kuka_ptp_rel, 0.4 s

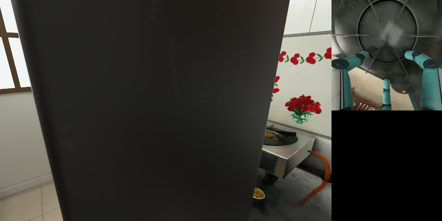R joints 38 42 60 24 -65 136, 569 -343 22, 6 -10 -99, -100 -2 -6, 95, tips 0 -56 153, 49 28 153, -48 28 152. Torso joints 623. Base. Camera -236 101 503, 77 -57 -30, -60 -80 0

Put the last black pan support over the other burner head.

PTP_REL {A1 0.01, A2 0.04, A3 0.01, A4 0.00, A5 -0.05, A6 0.02}
GRIP(71.3)
SET_thumb({thumb_x 0.0, thumb_y 13.1, thumb_z 0.0})
SET_index({index_x -10.2, index_y -6.4, index_z 0.0})
SET_middle({middle_x 12.1, middle_y -6.5, middle_z -0.6})
